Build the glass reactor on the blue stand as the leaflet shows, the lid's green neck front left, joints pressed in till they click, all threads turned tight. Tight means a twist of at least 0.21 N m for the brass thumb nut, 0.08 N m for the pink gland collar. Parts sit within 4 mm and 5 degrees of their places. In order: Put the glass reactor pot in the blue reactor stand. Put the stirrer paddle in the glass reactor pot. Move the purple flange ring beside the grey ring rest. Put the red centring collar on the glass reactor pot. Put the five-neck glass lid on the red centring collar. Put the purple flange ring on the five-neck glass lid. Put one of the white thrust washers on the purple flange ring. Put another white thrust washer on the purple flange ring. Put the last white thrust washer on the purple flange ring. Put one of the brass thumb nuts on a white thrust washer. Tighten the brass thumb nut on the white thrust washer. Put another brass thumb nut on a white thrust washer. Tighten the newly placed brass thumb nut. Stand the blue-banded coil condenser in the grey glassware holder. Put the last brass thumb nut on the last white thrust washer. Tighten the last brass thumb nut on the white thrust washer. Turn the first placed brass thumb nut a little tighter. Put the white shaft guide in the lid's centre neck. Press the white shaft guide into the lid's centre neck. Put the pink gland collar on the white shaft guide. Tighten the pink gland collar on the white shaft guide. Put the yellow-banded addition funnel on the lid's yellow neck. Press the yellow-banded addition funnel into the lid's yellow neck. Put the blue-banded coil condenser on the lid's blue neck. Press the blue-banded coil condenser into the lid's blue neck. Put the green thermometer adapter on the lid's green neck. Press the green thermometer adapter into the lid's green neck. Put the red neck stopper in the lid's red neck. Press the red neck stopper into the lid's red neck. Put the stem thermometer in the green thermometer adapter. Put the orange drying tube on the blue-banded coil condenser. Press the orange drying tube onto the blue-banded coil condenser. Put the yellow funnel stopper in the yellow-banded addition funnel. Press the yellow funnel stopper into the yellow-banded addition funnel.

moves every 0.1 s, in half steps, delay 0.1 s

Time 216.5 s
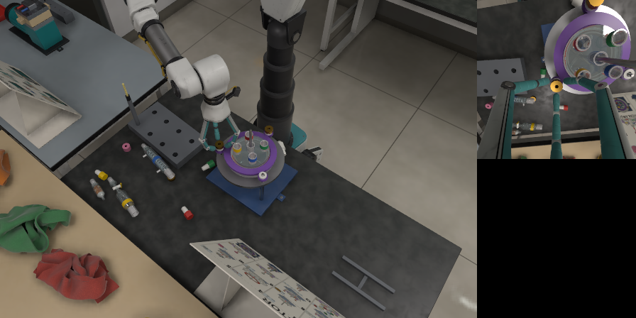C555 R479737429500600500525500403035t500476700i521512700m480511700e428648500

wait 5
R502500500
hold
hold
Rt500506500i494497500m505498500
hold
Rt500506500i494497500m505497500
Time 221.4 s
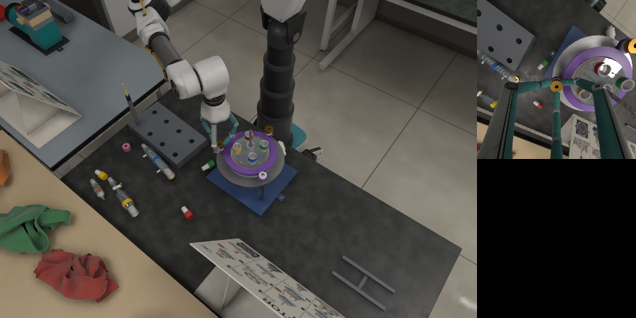C555 R479738429500600500572500431022t500483699i516509700m485509699e431668504

hold
hold
hold
hold
R502498500500478502500t500505499i492496498m507496498
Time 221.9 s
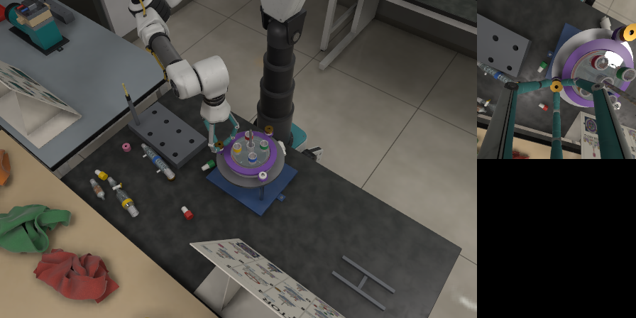C555 R479738429500600500568500427022t500483699i515509700m485509699e431668504

R502498500500450502500t500501500i500500501m501500500
R502496500500412500500t500499500i501500500m499501500
R502492500500384500500t500498500i502500500m499501500
R502490500500364500500i502500499m499502499
R504490499500354500500t500498500i503501500m498502500
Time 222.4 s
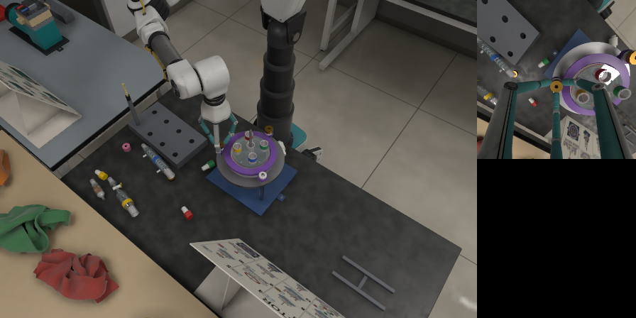C555 R479737429500600500594500465027t500480700i517511701m483510700e430664503

R504492501500348500500t500496500i504502499m497502500
R502496501500348500500
R502496500500348500500
R502498500500348500500
R504498499500348500500i500499500m499500500
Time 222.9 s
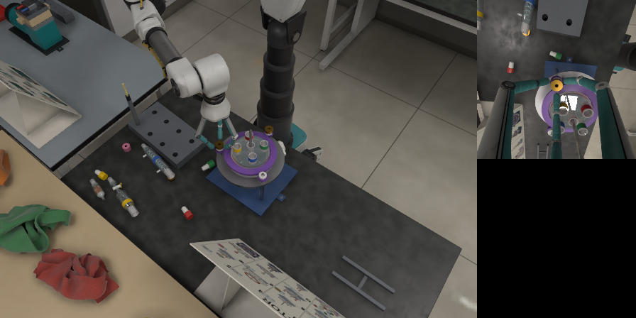C555 R479737429500600500579500562035t500476700i521513699m480512700e429659502

R504498499500348500500
R502498501500348500500
R502498500500346500500i499500500
R502498500500346500500
R502498501500346500500
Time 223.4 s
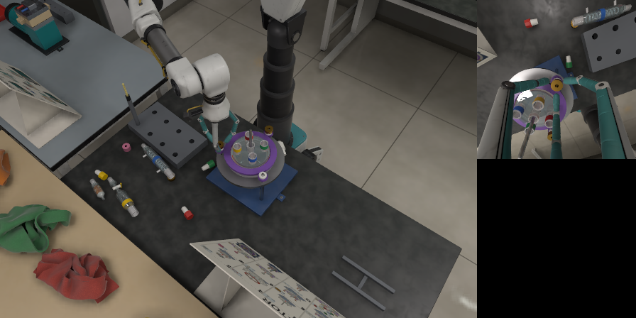C555 R479736429500600500487500599035t500476700i521512699m479512700e429655501

R502498500500348500500
R502498501500348500500
R502498500500348500500
R502498500500348500500
R504498499500348500500
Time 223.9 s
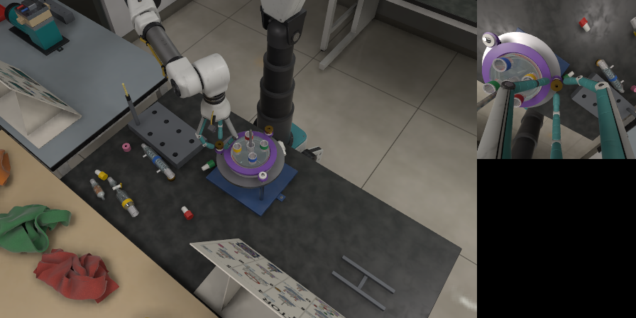C555 R479736429500600500408500539035t500476700i521512699m479512700e428652500

R504498499500348500500
R504498501500348500500
R502500501500348500500
R502498501500346500500
R502498500500346500500
